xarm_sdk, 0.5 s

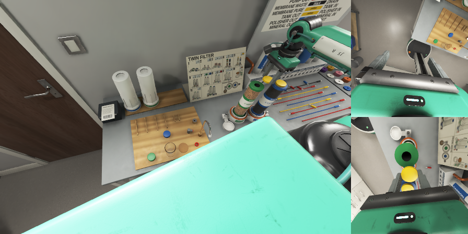R 382 -655 317, -1 0 -100, 98 -20 -1, 44. L 403 297 549, 0 0 -100, 0 -100 0, 110. Base. Head -25 57. Camera 117 -32 750, 49 -24 -84, -43 -90 0
right.set_servo_cartesian([381.8, -655.5, 317.4, -179.2, 0.1, 78.2])
right.set_gripper_position(343)
left.set_servo_cartesian([403.0, 297.4, 548.9, -180.0, 0.1, 0.1])
left.set_gripper_position(850)
base.move(0.0, 0.0, 0.0)
head.move(-25.5, 56.7)

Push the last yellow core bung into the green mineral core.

right.set_servo_cartesian([382.5, -652.5, 316.0, -179.3, 0.1, 78.2])
right.set_gripper_position(272)
left.set_servo_cartesian([403.2, 297.3, 548.9, -180.0, 0.1, 0.1])
head.move(-25.4, 56.6)
